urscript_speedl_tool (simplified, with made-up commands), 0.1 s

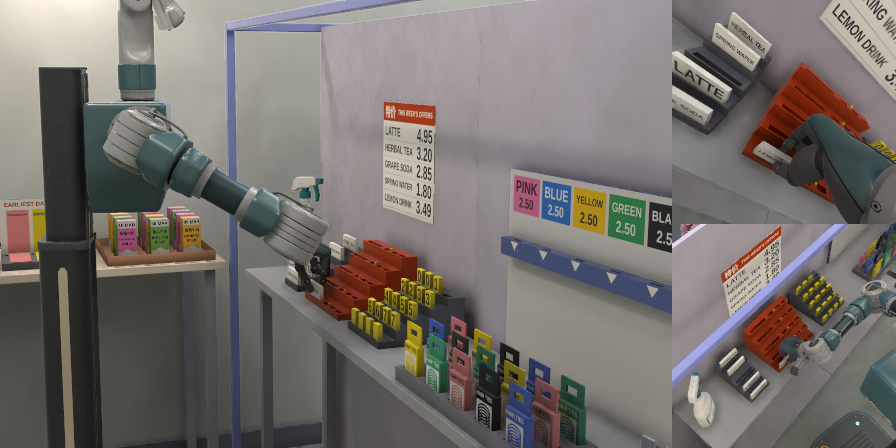R -45 480 2132, 10 99 4, 95 -11 30, 2, tips 15 34 125, 16 57 126, 7 45 63, -10 43 56, -22 42 51. Base. Camera 519, 0 16 99, 100 0 0

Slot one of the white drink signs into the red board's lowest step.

speedl(in_tool([0.003, -0.005, 0.001, -0.12, -0.01, 0.00]), a=5)
rq_move(240)
set_thumb([0.000, -0.021, 0.001])
set_index([-0.005, 0.024, 0.001])
set_middle([0.000, 0.000, 0.000])
set_ring([0.000, 0.000, 0.000])
set_little([0.000, 0.000, 0.000])
set_base([0.000, 0.000, 0.00])
